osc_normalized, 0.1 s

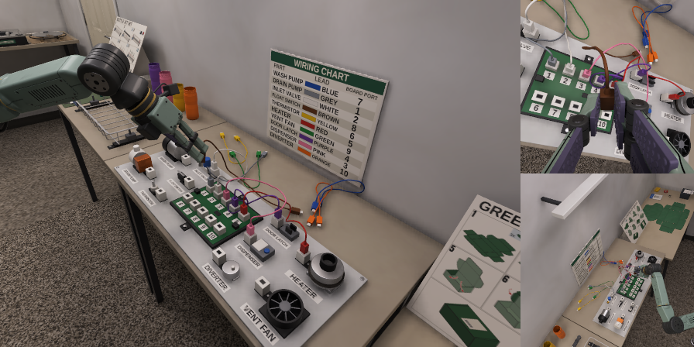R 794 -47 1091, 56 -18 -81, 21 -91 35, 15. Base. Camera 488 -592 1450, 57 60 -57, 74 -67 3

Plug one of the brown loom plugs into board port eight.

[-0.007, 0.006, -0.075, 0.056, -0.083, -0.028, 1.00, 0.000, 0.000, 0.000]
